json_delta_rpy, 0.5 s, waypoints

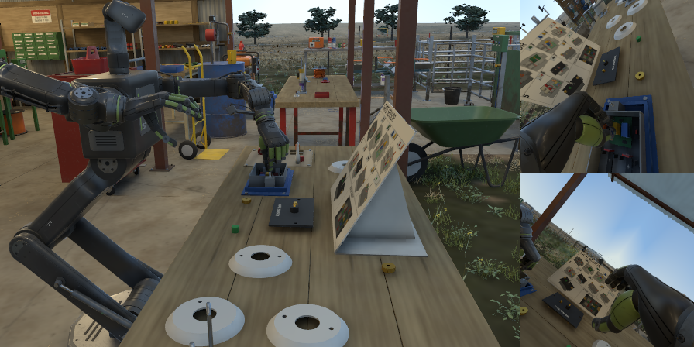R 330 -401 245, 67 19 -71, 69 18 70, 70, tips 15 5 125, 21 89 126, 4 89 125, -12 90 122, -27 91 108. L 492 -72 56, -2 0 -100, -54 84 1, 0, tips 15 -36 124, 16 -53 126, 6 -43 74, -10 -40 66, -21 -39 59. Base. Camera 636 -1460 460, -12 95 -29, 99 12 -3

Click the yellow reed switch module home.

{"right": {"position": {"x": -0.2, "y": -0.3, "z": 0.1}, "rotation": {"roll": -0.1, "pitch": 0.0, "yaw": 0.0}, "thumb": {"thumb_x": 0.2, "thumb_y": 0.2, "thumb_z": -0.4}, "index": {"index_x": -0.1, "index_y": 0.3, "index_z": -0.1}, "middle": {"middle_x": 0.0, "middle_y": -0.2, "middle_z": 0.0}, "ring": {"ring_x": 0.0, "ring_y": -0.2, "ring_z": 0.0}, "little": {"little_x": -0.1, "little_y": 0.4, "little_z": 0.1}}, "left": {"position": {"x": -1.2, "y": -0.1, "z": -8.9}, "rotation": {"roll": 1.3, "pitch": 0.2, "yaw": 6.9}, "grip": 0.01, "thumb": {"thumb_x": 0.4, "thumb_y": -8.3, "thumb_z": -1.7}, "index": {"index_x": 1.0, "index_y": 7.0, "index_z": -1.9}, "middle": {"middle_x": 0.0, "middle_y": -0.1, "middle_z": -0.5}, "ring": {"ring_x": 0.0, "ring_y": 0.0, "ring_z": -1.0}, "little": {"little_x": 0.3, "little_y": 0.0, "little_z": 0.0}}, "base": {"forward": -0.1, "left": -0.2, "turn_left": 0.0}}
